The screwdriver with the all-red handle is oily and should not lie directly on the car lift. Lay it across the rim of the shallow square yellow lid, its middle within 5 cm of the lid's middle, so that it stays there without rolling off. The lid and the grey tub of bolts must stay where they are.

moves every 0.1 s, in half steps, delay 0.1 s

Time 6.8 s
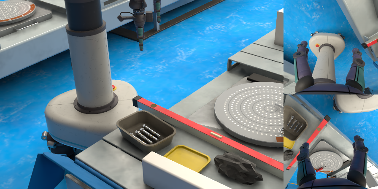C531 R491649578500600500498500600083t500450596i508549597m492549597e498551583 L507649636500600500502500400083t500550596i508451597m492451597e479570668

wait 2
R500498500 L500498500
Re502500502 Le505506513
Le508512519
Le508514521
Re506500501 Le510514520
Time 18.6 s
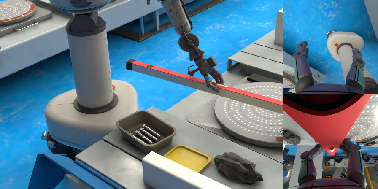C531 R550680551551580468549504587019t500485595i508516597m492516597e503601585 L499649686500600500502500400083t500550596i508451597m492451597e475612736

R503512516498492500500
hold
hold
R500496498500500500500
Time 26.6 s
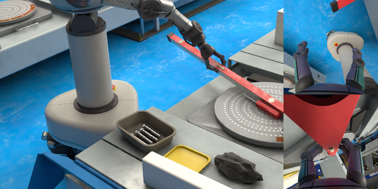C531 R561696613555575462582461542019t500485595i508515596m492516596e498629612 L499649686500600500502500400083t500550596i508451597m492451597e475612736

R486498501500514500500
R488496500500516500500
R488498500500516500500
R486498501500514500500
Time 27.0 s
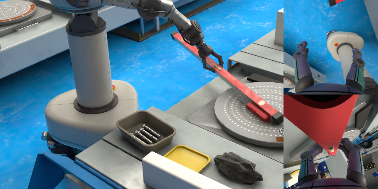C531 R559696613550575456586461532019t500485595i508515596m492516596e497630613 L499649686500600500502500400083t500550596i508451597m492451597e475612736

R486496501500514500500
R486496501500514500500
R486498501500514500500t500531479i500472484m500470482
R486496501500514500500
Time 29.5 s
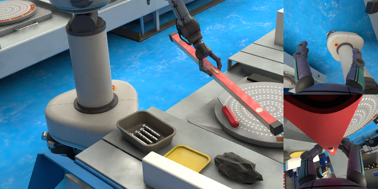C531 R550681573544575451589472537019t500484595i508515596m492515596e504600593 L499649686500600500502500400083t500550596i508451597m492451597e475612736

R483498397492482510500
R484502399492482510500
R484506399493482507500
R483510397493482507500
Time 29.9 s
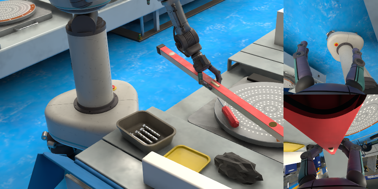C531 R547682551546575453584480550019t500484595i508515596m492515596e502600580 L499649686500600500502500400083t500550596i508451597m492451597e475612736

R484512399491480508500
R486516401491480508500
R487522405493482507500
R489526413493482507500
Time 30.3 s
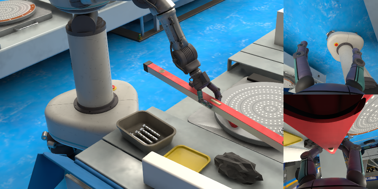C531 R544686529548576456577488562019t500484595i508515596m492515596e497607565 L499649686500600500502500400083t500550596i508451597m492451597e475612736

R489528425491482508500
R492530438493486507500
R493532455497490505500
R495532475
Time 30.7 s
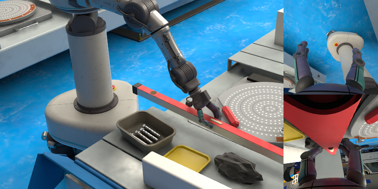C531 R542694516548577458571495571019t500484595i508515596m492515596e491620558 L499649686500600500502500400083t500550596i508451597m492451597e475612736

R498528492t500532478i500473485m500471482
R502526500
R502522502
R500516500
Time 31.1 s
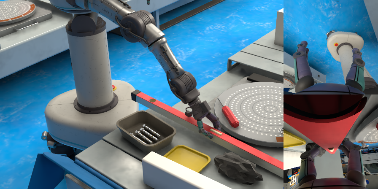C531 R541700515548577458570495571019t500484595i508515596m492515596e489630560 L499649686500600500502500400083t500550596i508451597m492451597e475612736

R500512500t500526486i500478491m500477488
Rt500510497i500492498m500491497
Rt500499500i500501500m500500501
R500500500m500501500
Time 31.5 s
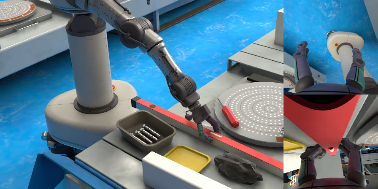C531 R541702515548577458570495571022t500483596i508516596m492517597e488634561 L499649686500600500502500400083t500550596i508451597m492451597e475612736

hold
R500500500t500500499i500501500
Rt500498500i500502500m500502500
Rt500495500i500506500m500505500
Rt500494500i500505500m500505500
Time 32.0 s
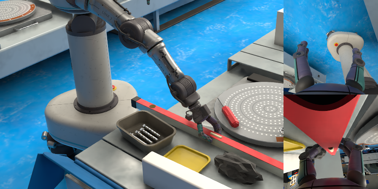C531 R542702515548577458570495571028t500480596i508519596m492519597e488634561 L499649686500600500502500400083t500550596i508451597m492451597e475612736

Rt500496500
hold
hold
R491482504498500500500
R484464511
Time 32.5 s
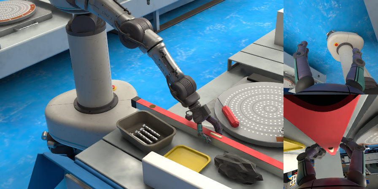C531 R541702514548577458570495571035t500476596i508522596m492523597e489630560 L499649686500600500502500400083t500550596i508451597m492451597e475612736

R489458525504502497500t500502500i500498500m500498500
R502462532513510495500t500506499i500496499m500495499
R515466544523518491500t500500501i500500501m500499500
R522466557525522491500t500503500i500498500m500497500
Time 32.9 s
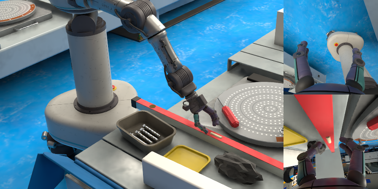C531 R540693520548578460573489567030t500479595i508520596m492520596e492615558 L499649686500600500502500400083t500550596i508451597m492451597e475612736

R523468565525522491500t500499501i500500501m500501501
R526472568525522491500e518462527
R526478570525522491500t500499500m500501500
R526488568524522489500
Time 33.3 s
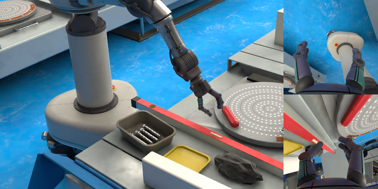C531 R546687534548581466582472550030t500479596i508520597m492521597e496607564 L499649686500600500502500400083t500550596i508451597m492451597e475612736

R527502562524522489500
R525516552525522491500
R522524540525522491500
R518530527524522489500
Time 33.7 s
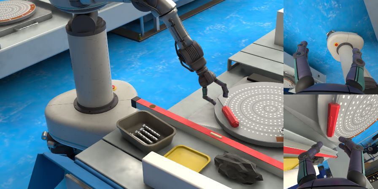C531 R551688547549583473586459530031t500478596i508520597m492521597e499609570 L499649686500600500502500400083t500550596i508451597m492451597e475612736

R513526516521518492500
R505516507511508496500
hold
hold
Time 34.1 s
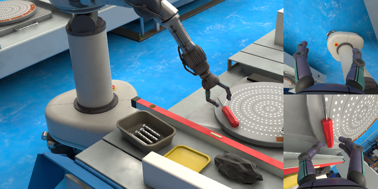C531 R554693550551583478586452516031t500478596i508520597m492521597e499613570 L499649686500600500502500400083t500550596i508451597m492451597e475612736

R502500500500500500500
hold
hold
R504518497
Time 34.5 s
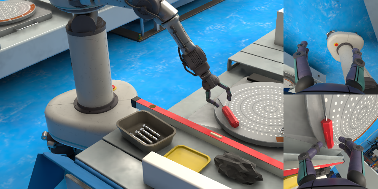C531 R554693550551583478586452516031t500478596i508520597m492521597e499614570 L499649686500600500502500400083t500550596i508451597m492451597e475612736

R509536494500502500500
R513540491
R515532491
R516524491500500498500
